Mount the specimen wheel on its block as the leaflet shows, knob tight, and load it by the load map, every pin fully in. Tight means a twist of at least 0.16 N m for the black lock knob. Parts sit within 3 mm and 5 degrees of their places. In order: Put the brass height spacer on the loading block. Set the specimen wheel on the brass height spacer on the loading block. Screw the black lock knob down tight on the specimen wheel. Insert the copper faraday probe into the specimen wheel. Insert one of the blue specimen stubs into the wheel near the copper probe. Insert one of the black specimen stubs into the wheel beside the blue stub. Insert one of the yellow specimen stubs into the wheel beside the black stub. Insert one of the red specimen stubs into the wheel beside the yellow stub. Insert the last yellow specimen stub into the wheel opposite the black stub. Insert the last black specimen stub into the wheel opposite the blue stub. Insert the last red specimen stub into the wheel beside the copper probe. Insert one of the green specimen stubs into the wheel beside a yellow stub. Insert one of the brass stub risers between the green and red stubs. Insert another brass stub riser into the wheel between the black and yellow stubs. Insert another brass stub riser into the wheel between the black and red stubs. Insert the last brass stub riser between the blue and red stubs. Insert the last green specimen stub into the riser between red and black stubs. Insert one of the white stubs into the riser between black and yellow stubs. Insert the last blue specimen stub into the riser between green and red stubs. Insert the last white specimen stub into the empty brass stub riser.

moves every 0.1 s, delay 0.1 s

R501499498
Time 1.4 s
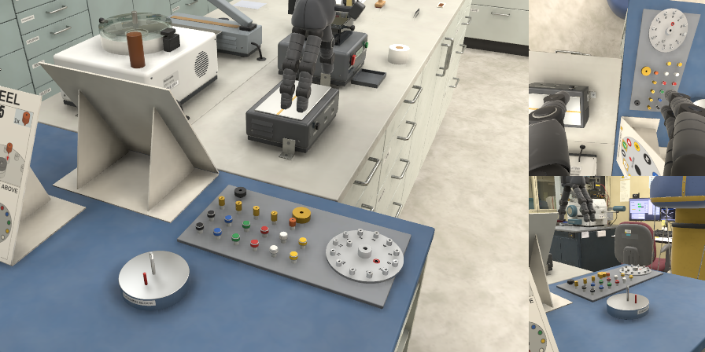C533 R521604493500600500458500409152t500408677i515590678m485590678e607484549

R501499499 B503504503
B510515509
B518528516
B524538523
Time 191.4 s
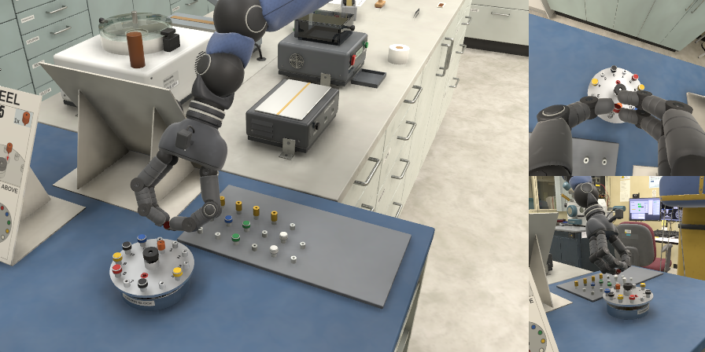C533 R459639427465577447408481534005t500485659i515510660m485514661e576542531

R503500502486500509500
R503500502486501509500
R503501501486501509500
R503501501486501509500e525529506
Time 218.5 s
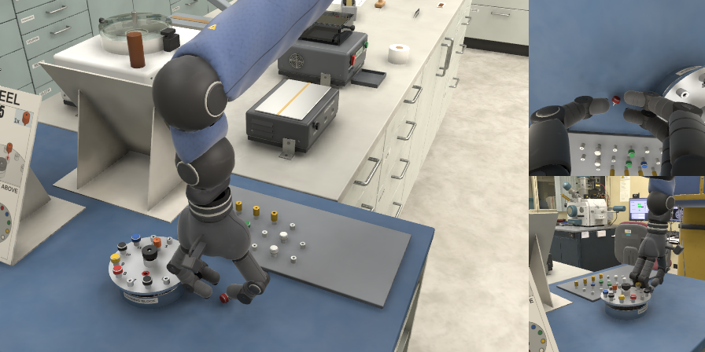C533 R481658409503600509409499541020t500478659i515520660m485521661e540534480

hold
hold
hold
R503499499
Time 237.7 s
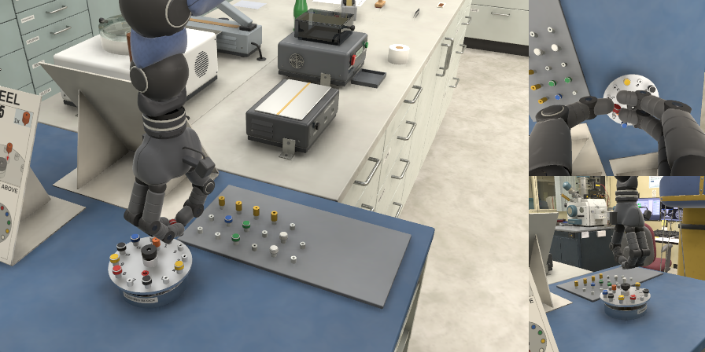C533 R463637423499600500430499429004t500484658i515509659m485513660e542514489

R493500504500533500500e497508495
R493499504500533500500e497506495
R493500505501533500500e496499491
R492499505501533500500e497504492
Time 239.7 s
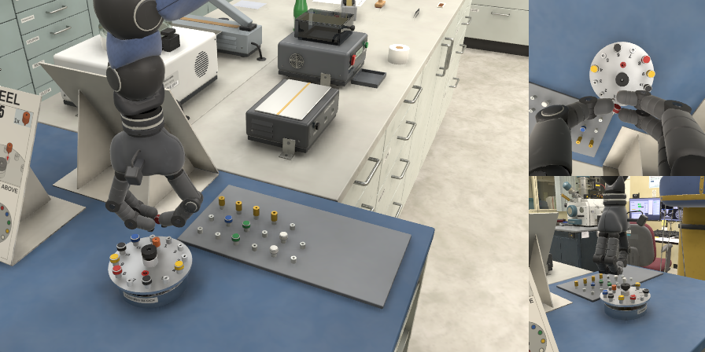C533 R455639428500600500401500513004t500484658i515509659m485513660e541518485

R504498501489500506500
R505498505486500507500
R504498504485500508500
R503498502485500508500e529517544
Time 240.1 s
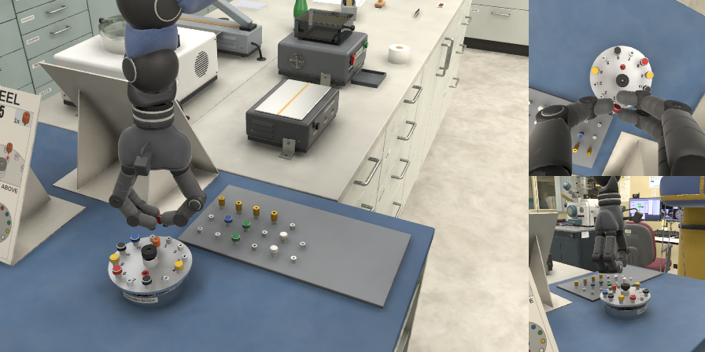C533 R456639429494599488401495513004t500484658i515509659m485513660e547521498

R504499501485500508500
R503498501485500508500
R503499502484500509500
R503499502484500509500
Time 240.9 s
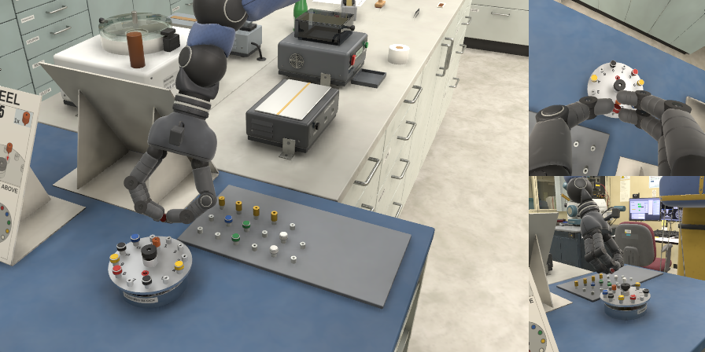C533 R457638430473582449404480519004t500484658i515509659m485513660e571538527

R503501502484501509500
R503500502484500509500
R503500502484500508500
R502501502485500508500e525530508
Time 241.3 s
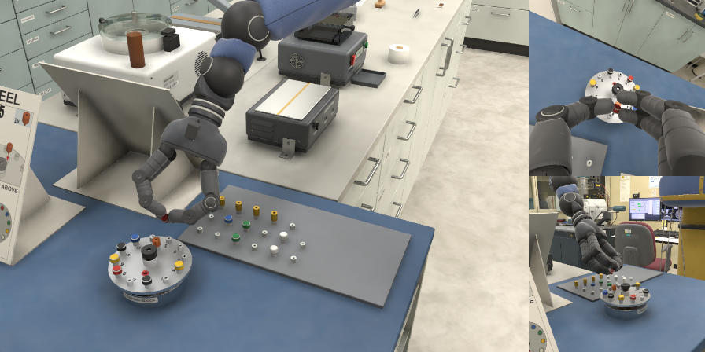C533 R457639431464566434407473524004t500484658i515509659m485513660e583549535

R503502502485500509500
R502501503484501509500
R503502502484501508500
R503502502485500509500t500501500m500498499e518532496
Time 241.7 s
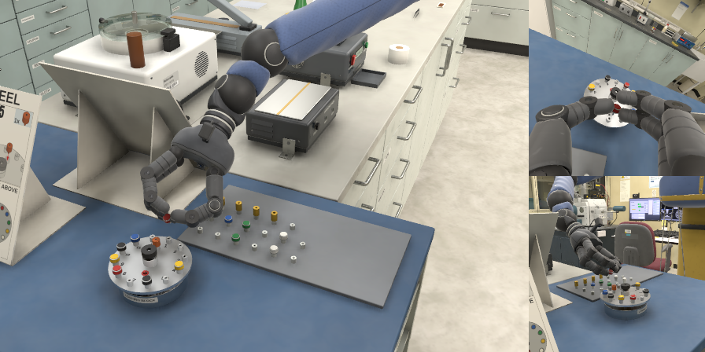C533 R458639432458546422410469530004t500484658i515509659m485513660e593561538

R503503502485500509500
R502503502484501509500
R502504501485501508500
R503504502487500507500
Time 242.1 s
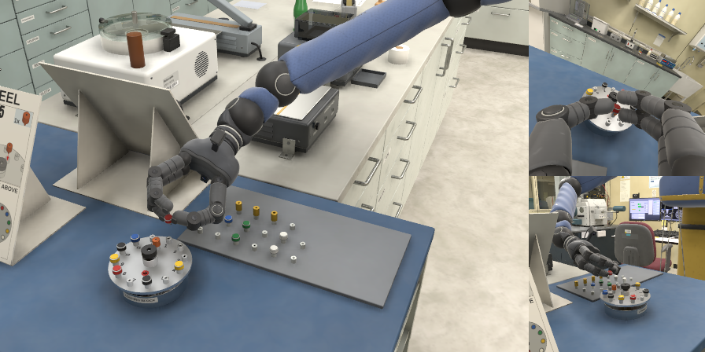C533 R459640433454524415414466537004t500484658i515509659m485513660e600574536

R502505501490500506500
R502508499494501504500
R501508498
R501507499499500500500
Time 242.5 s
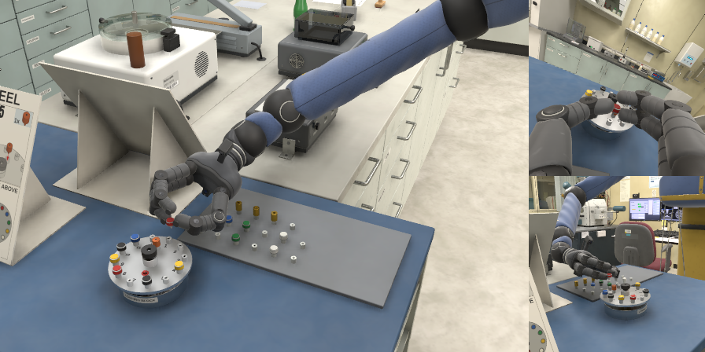C533 R459642434452508412417464542004t500484658i515509659m485513660e603584531

hold
hold
hold
hold
hold
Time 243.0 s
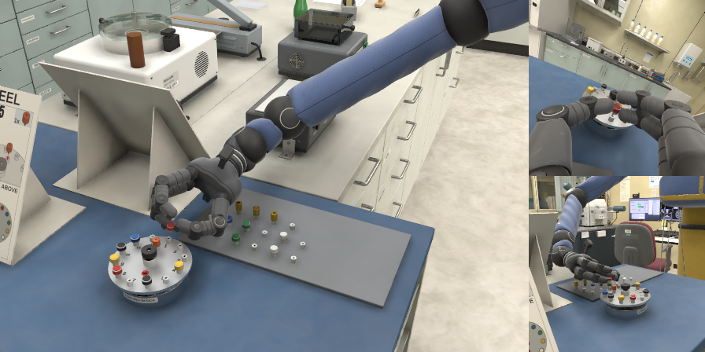C533 R459644434452507412417465543004t500484659i515509659m485513660e603586530

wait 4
R500499498
R499500497
R499501497
R499502498
hold
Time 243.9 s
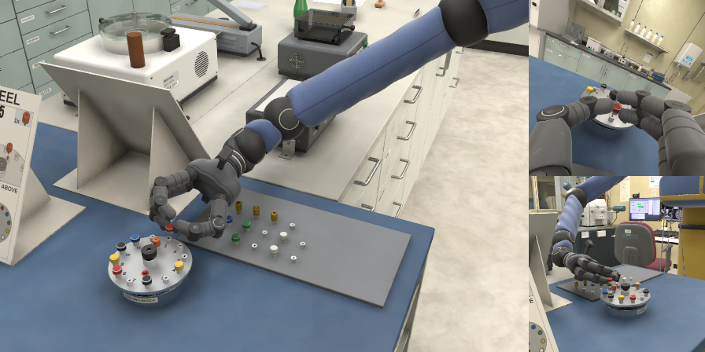C533 R459644434452507412417465543004t500484659i515509659m485513660e603586530

R500500499
hold
hold
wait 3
R500499498e495499498
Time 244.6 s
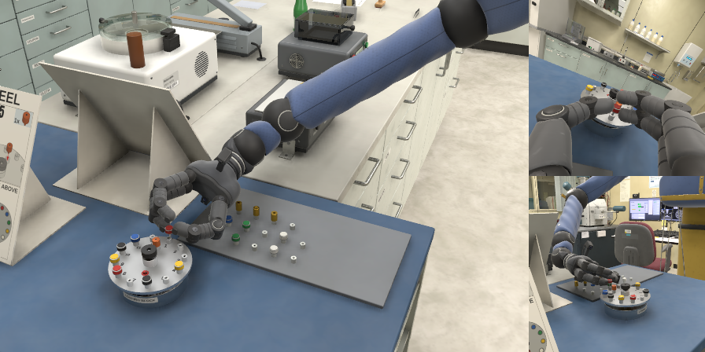C533 R458645434452507412417465543004t500484659i515509659m485513660e602586529

R500500497
R500500497
hold
hold
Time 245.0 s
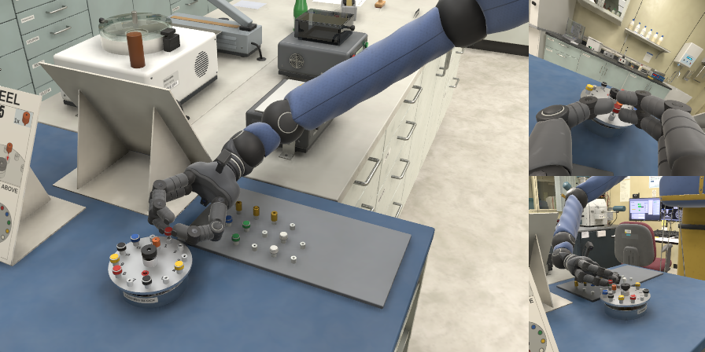C533 R458646433452507412417465543004t500484659i515509659m485513660e602586529

hold
hold
hold
R500499498
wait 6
R500499498
hold
Rt500502499m500499500
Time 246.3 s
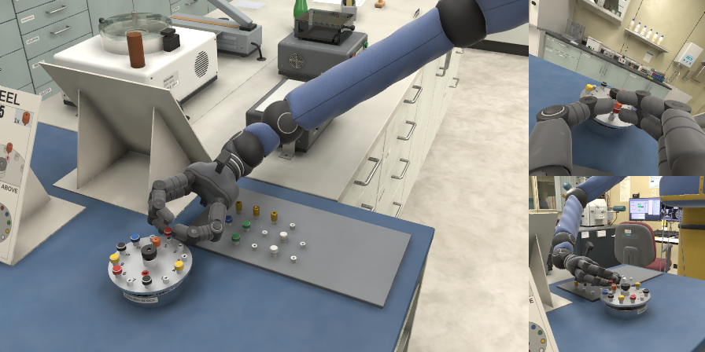C533 R458646433452507412417465543004t500484659i515509659m485513660e601586529

hold
hold
hold
hold
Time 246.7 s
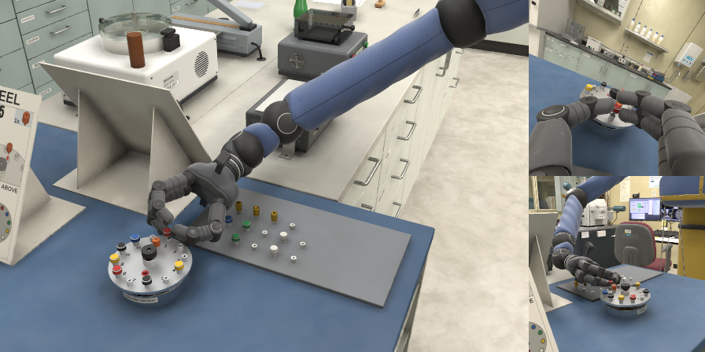C533 R458646433452507412417465543004t500485658i515509659m485514660e601586529

R500499498
hold
hold
R501499499
hold
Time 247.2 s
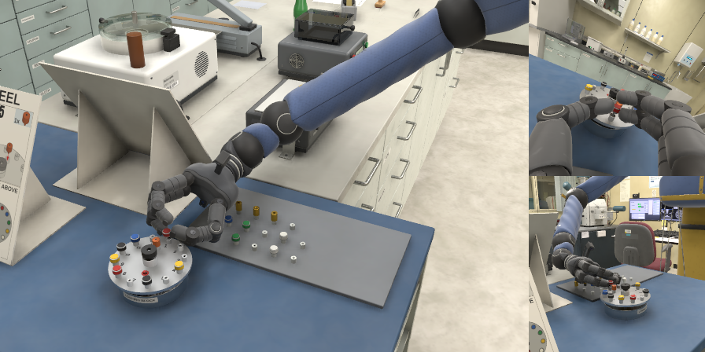C533 R458646433452507412417465543004t500485658i515509659m485514660e601586528

hold
R501498499
hold
R501498500
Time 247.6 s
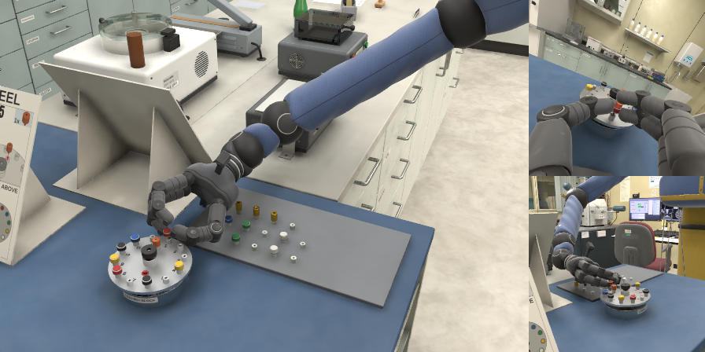C533 R458646433452507412417465543004t500485658i515509659m485514660e601586529

hold
hold
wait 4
R502499499
hold
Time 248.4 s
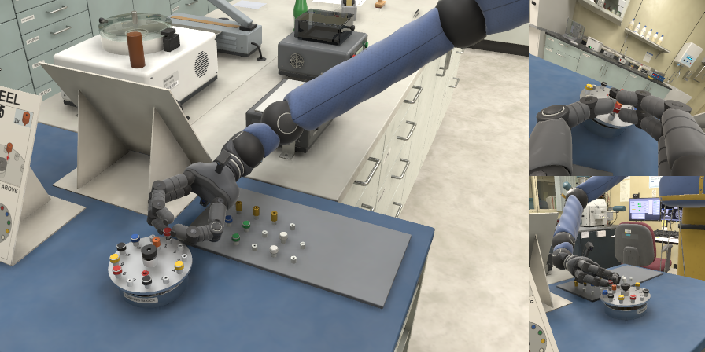C533 R458646433452507412417465543004t500485658i515509659m485514660e601586529

R501499498
R500500498
hold
hold
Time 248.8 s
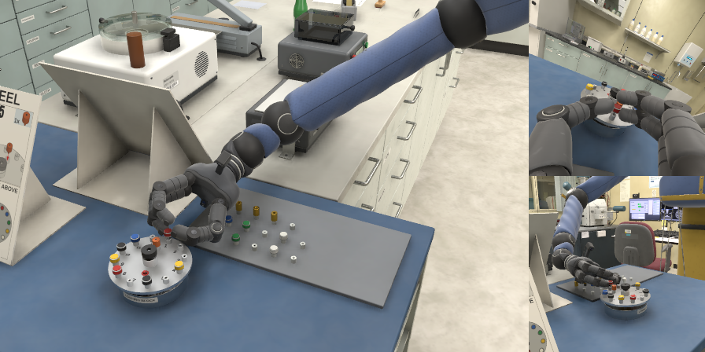C533 R458646433452507412417465543004t500485658i515509659m485514661e602586529

hold
hold
hold
R501499499
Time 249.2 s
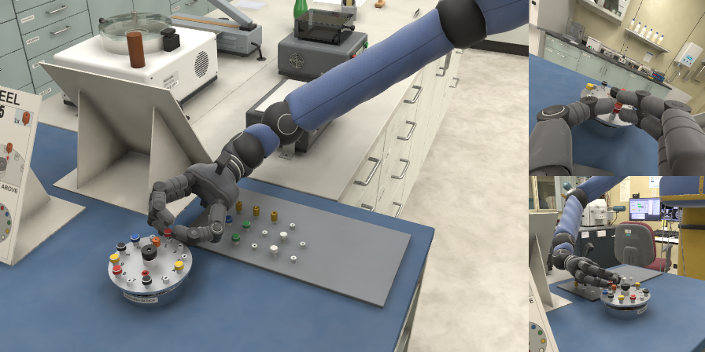C533 R458646433452507412417465543004t500485658i515509659m485514661e602586529

R501500499
R501501499
hold
hold
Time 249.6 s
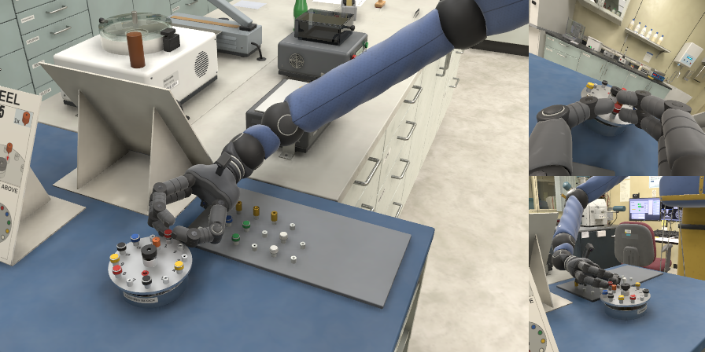C533 R458647433452507412417465543004t500485658i515509659m485514661e602587528

hold
hold
R500500499
R500501499
R501501499
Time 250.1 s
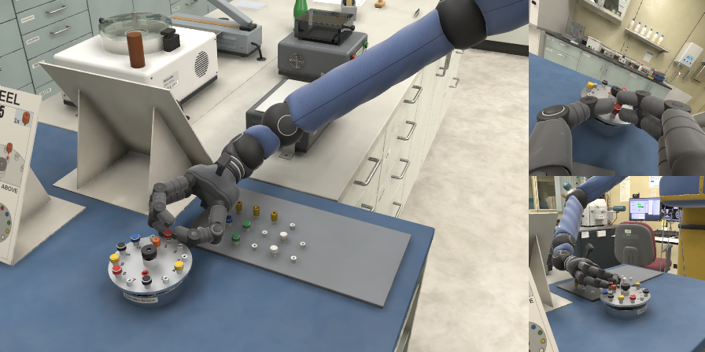C533 R458647433452507412417465543004t500485658i515509659m485514661e601587528

R501501499
hold
hold
hold
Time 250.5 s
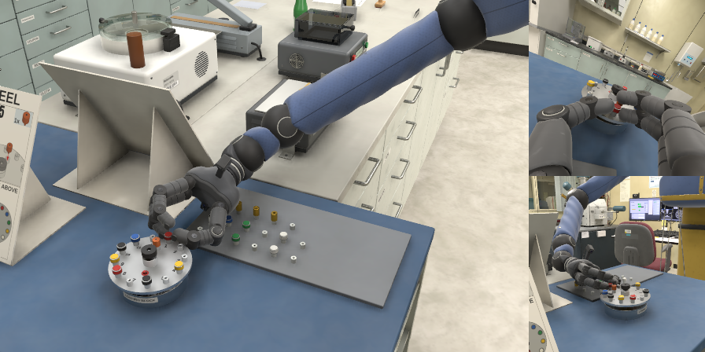C533 R458648433452507412417465543004t500485658i515509659m485514661e601587528

Rt500501500
Rt500499500m500499500
Rt500498500i500502500m500502500
Rt500497500i500503500m500503500
Rt500496500i500505500m500505500
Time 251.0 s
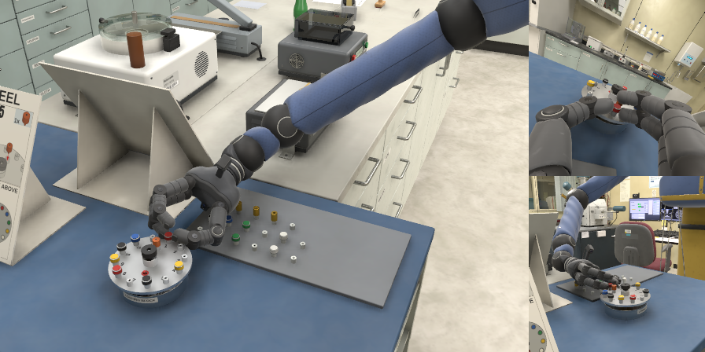C533 R458648433452507412417465543006t500483659i515509659m485514661e601587528

Rt500496500i500508500m500504500
Ri500507501
hold
hold
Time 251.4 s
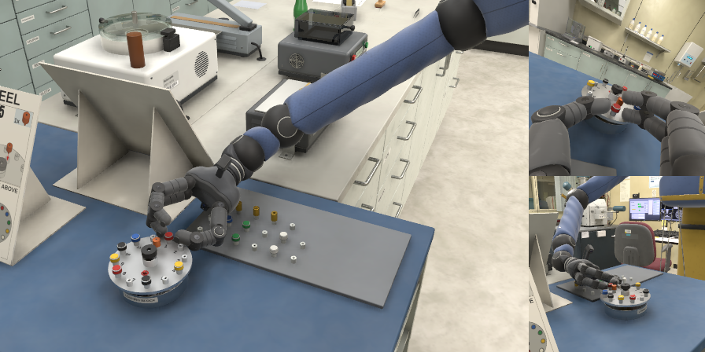C533 R458648433452507412417465543016t500480658i515517660m485519661e601587528

Ri500501500
Ri500501500
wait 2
R501494499
R501488499
R500485499501500500500
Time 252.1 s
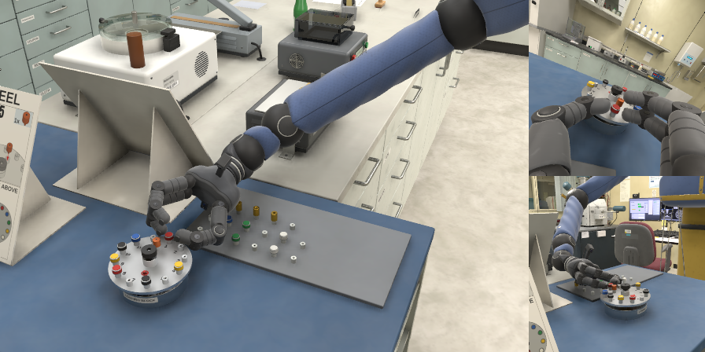C533 R458647433452507412417465543018t500479659i515519660m485519661e602587528

R501485498503500499500t500501500
R500488497508500496500
R500491497512500494500e489470513
R499492498514500493500
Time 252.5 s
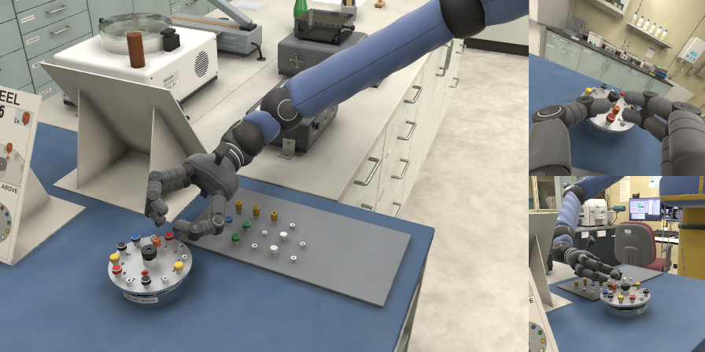C533 R458642433452515413415465540017t500480659i515519660m485519661e602582532

R501494499514500492500
R501494498514499492500
R500494498514499492500
R500494498515499492500
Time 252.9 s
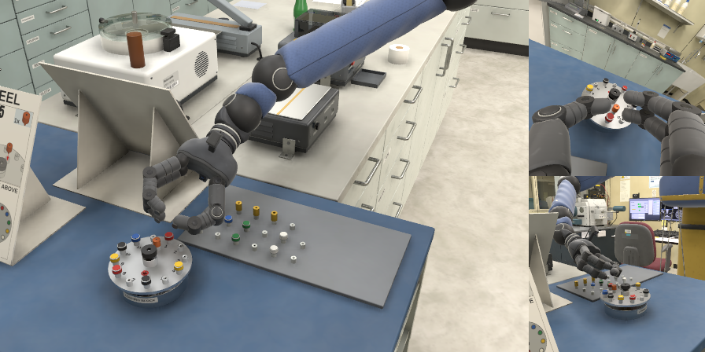C533 R458641433455536418412467534017t500480659i515519660m485519661e597569537

R500494497515500492500e479467500
R500494498515500492500
R501494497514499492500
R500495498514499492500
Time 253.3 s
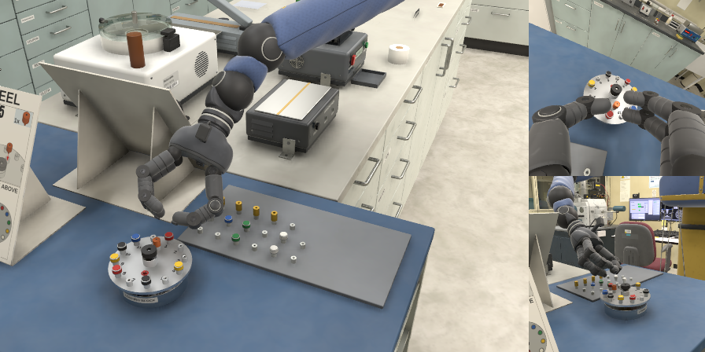C533 R458640433460557428408471528017t500480659i515519660m485519661e589556537

R500495498515499492500
R500494498515500492500
R500495497515500492500e470471483
R500495497515500492500e468469480
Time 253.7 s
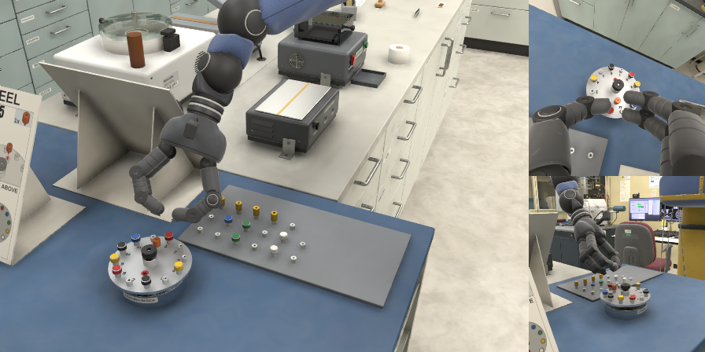C533 R458639433467574441405476522017t500480658i515519660m485519661e580545534

R500494496515499492500
R500495497515499492500
R500495498514500492500
R500495498515500492500
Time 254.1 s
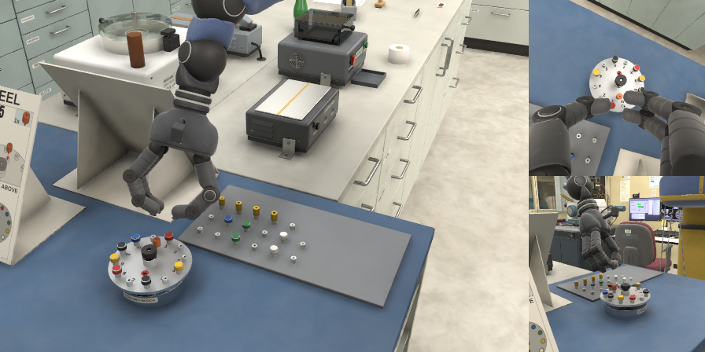C533 R458638433476587457403482517017t500480658i515519660m485519661e569533526

R501495497515500492500
R500495496515500492500
R500495497515500492500
R500495497515500491500e469478455
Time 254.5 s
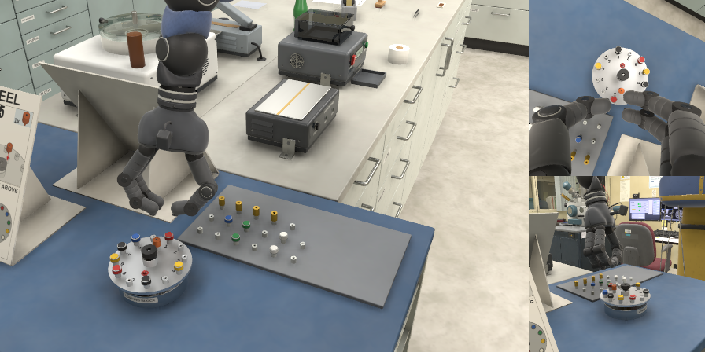C533 R458636433486596476402490515017t500480658i515519660m485519661e558524514

R501495498514500492500
R500495497514500492500
R501496497513500493500
R501496497509499495500
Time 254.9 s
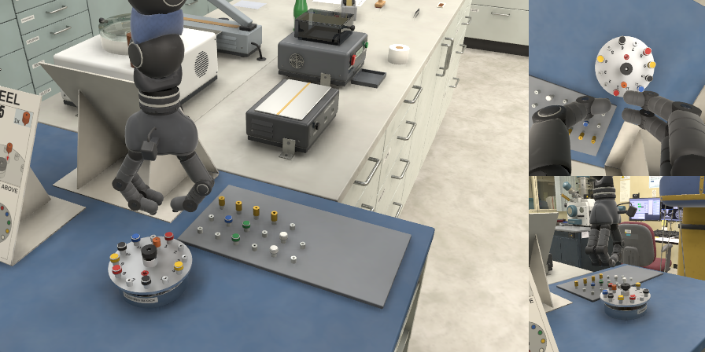C533 R458635433498600497401499514017t500480659i515519660m485519661e545515494

hold
R501499499501500500500
hold
R501499498
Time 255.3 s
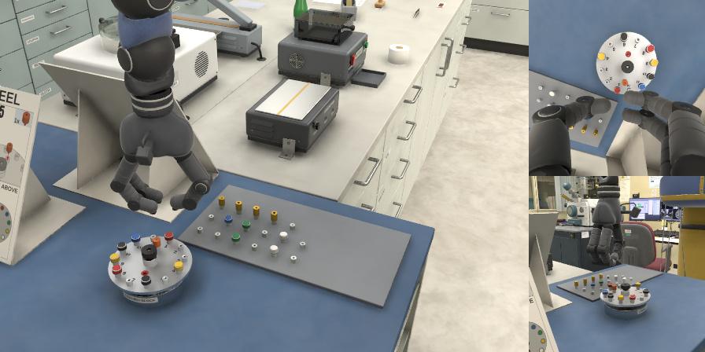C533 R458634434500600500401500513017t500480658i515519660m485519661e543514492

hold
hold
R501499498
R501500498
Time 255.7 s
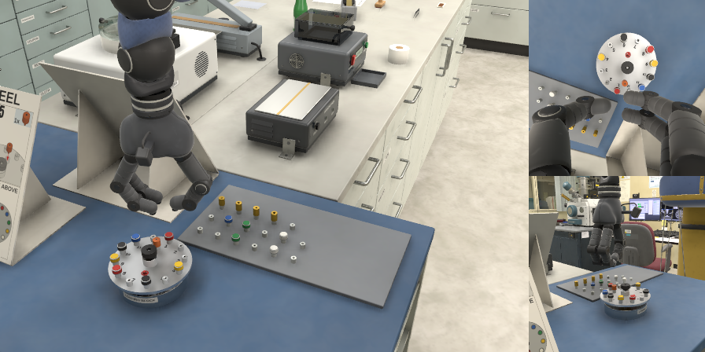C533 R458634433500600500401500513017t500480658i515519660m485519661e543514491

hold
hold
hold
Rt500497503i500503503m500503502
Rt500483514i500518513m500518513
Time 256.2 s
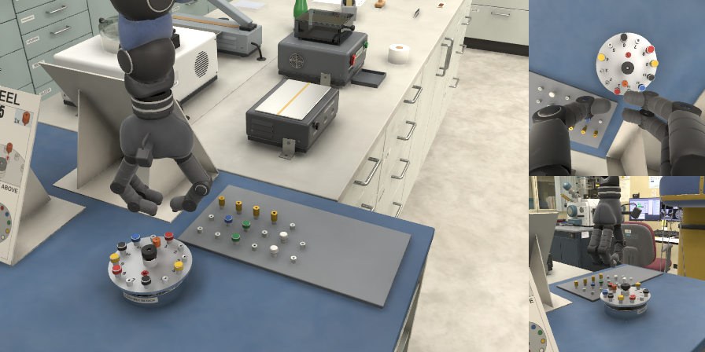C533 R458635433500600500401500513017t500480659i515519660m485519661e543514491

Rt500459521i500544520m500544520
Rt500442515i500558515m500557515
Rt500449504i500550504m500550504
Rt500472497
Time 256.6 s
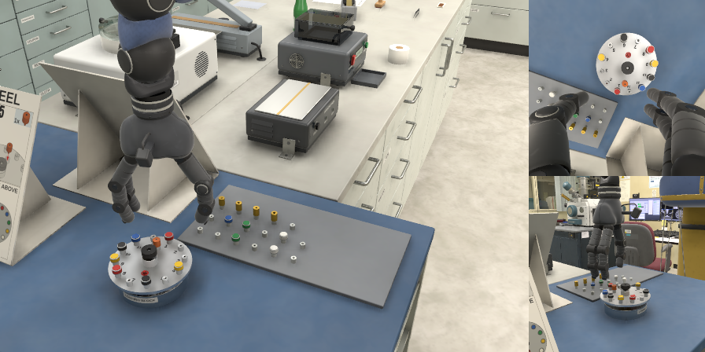C533 R458635433500600500401500513119t500429681i515571682m485570682e543514491

Rt500486496i500513497m500513497
hold
Ri500502499
Rt500499500
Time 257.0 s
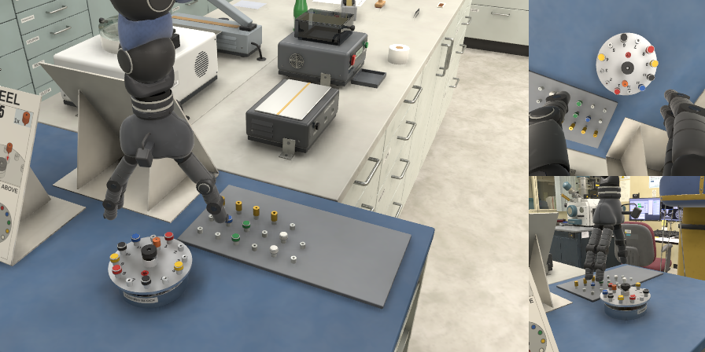C533 R458635433500600500401500513152t500408677i515590678m485590679e543514491

R503498500500498500500t500509501i500492500m500492500
R506497502500495500500t500513500i500488500m500488500
R510498505500487500500t500511500i500489500m500490500
R514500507500477501500t500508499i500490499m500490499
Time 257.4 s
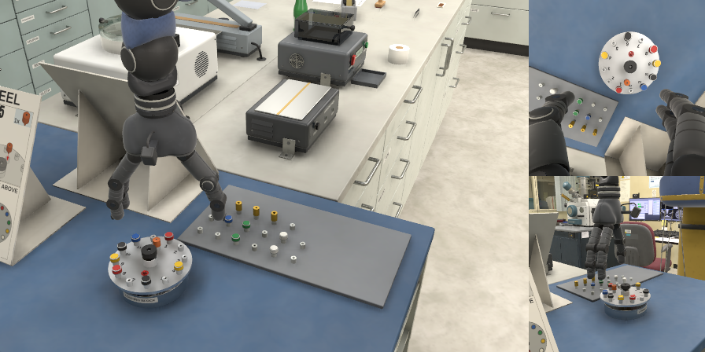C533 R460634434500600500400500504136t500420677i515579679m485579679e544513494

R517502509500471501500t500506499i500489499m500490499e507491514
R517503510500468501500t500506500i500489500m500490500e507489514
R516503509499467501500t500506500i500488500m500489500e508491515
R516504509499467501500t500507500i500487500m500488500e508493513
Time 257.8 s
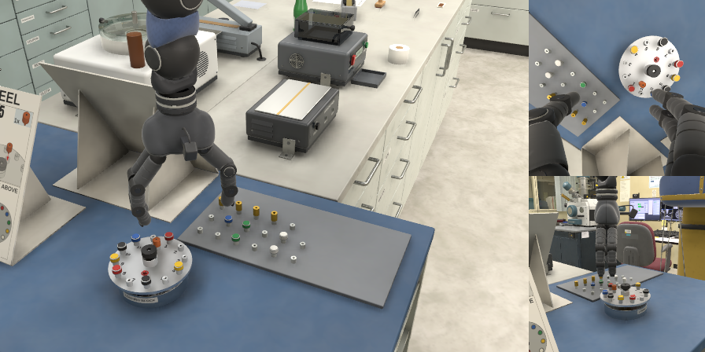C533 R466636438498600500406498465119t500427677i515567678m485568678e547509499

R515503509499467501500t500508500i500488500m500489500e507491511
R515504508499467501500t500509500i500488500m500488500
R515504508499467501500t500509500i500488500m500488500
R515504508499467501500t500509500i500488500m500488500
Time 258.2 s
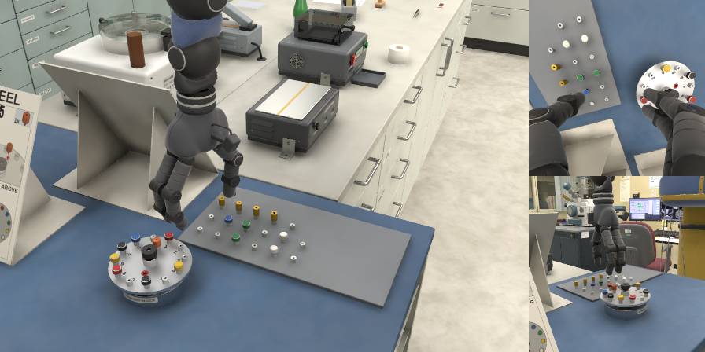C533 R472638442497600497434496425093t500437677i515552678m485553678e551505505

R515503509499467500500t500509500i500488500m500488500e506490508
R515503509499467500500t500509500i500488500m500488500e505489506
R514504507498467500500t500510500i500488500m500488500e504492505
R514504508498467500500t500512500i500488500m500488500e504493505
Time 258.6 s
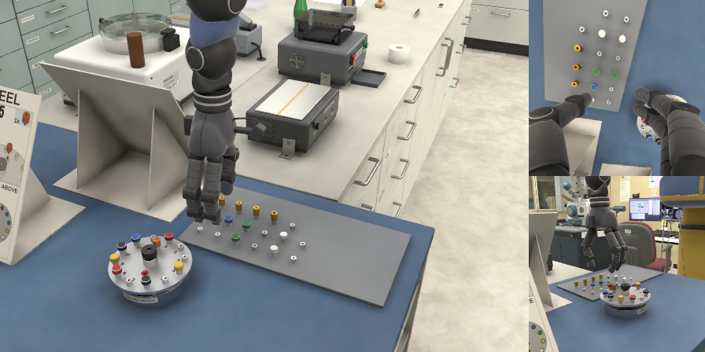C533 R479641447499600494483494402064t500449677i515535678m485537678e554499510

R516505509499467500500t500512500i500488500m500487500e503492503
R515504509499467500500t500512500i500488500m500487500e505500507
R515503509499467500500t500512500i500495500m500489500e506508510
R516506509499467499500t500512500i500495500m500494500e504507507
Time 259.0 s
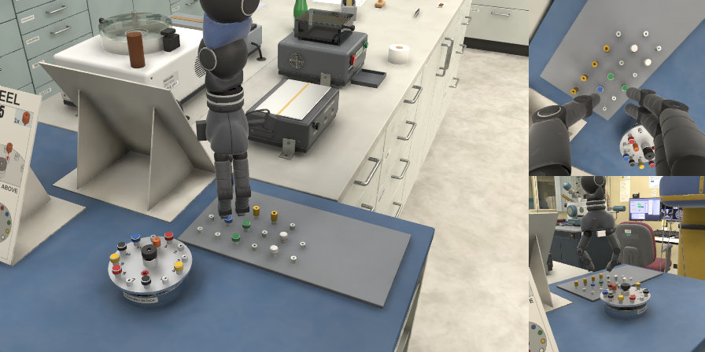C533 R484643450501600492525492404038t500463677i515523678m485523678e556497512

R516508508499468499500t500513500i500496500m500496500e504510507
R515512508499472499500i500499500m500499500e503513506
R512513507499480499500t500501499i500497499m500497499
R506511503t500503500i500499500m500499500
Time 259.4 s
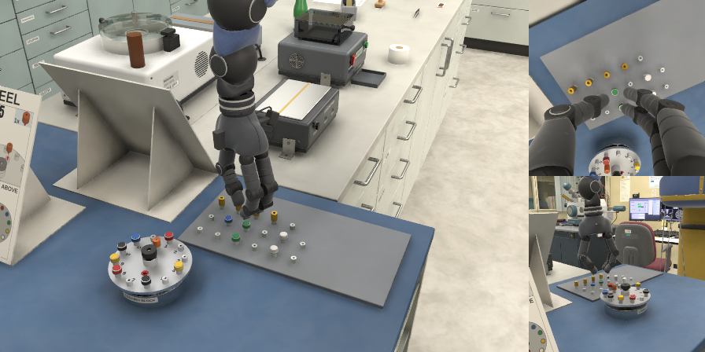C533 R491648455506599492565490425020t500476677i515519678m485518678e558500516

R503508500501498500500t500503499m500498499
R501503499i500499500
Rt500503500i500499500m500501500
R501499499500500500500t500501500m500499500
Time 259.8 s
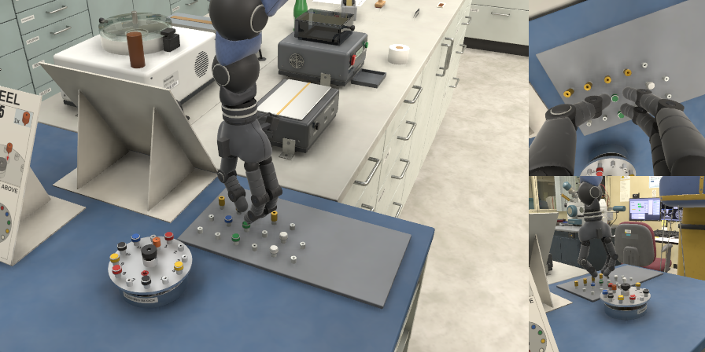C533 R492651455506600493567490426016t500480676i515518678m485517678e558502515

Ri500499500m500499500
Ri500501500m500501500
Rt500501500i500501500
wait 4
R500498499
hold
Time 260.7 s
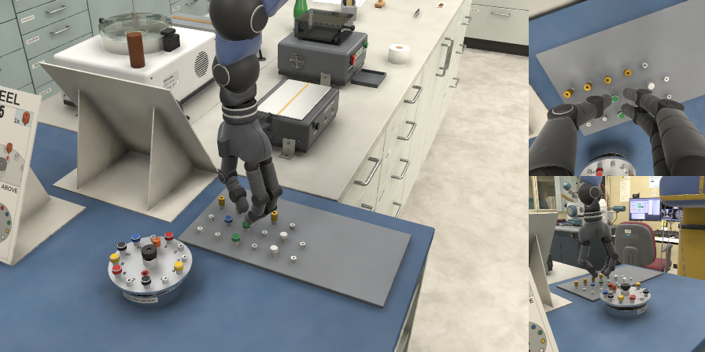C533 R492651455507600493567490426015t500481676i515519678m485518678e558502515

hold
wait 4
R501502500
R501505501
R501509501
